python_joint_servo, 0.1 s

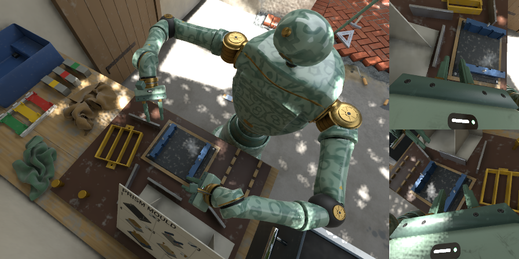R joints 99 73 -75 113 -91 65 -35, 538 -249 196, 43 60 -67, 82 -58 0, 42. L joints 96 29 -77 84 -99 69 -43, 613 18 143, 18 -66 -73, -96 -28 1, 24. Torso joints 239. Base. Camera 674 90 815, -31 -28 -91, -72 70 3
right.servo_j([1.734, 1.278, -1.316, 1.969, -1.581, 1.131, -0.617])
right.gripper.move(0.042)
left.servo_j([1.672, 0.505, -1.340, 1.461, -1.732, 1.212, -0.744])
left.gripper.move(0.024)
torso.move(0.239)
base.move(0.000, 0.000, 0.000)

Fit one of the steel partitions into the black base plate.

right.servo_j([1.733, 1.278, -1.315, 1.969, -1.579, 1.130, -0.618])
left.servo_j([1.622, 0.403, -1.334, 1.250, -1.690, 1.180, -0.899])
